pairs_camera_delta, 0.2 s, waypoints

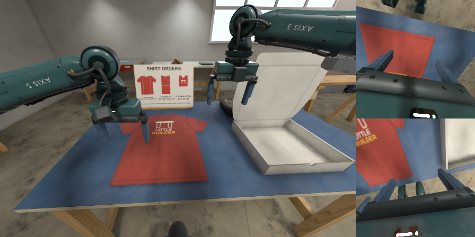R 167 -60 406, 0 84 54, 100 0 0, 110. L -155 60 359, 0 84 55, -100 0 0, 110. Base. Head 0 33. Camera 440, 0 -84 -54

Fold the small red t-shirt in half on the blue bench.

R: position x=+0 y=+0 z=+0 | L: position x=+0 y=+0 z=+0 | base forward=+2 left=+21 turn_left=+0.9
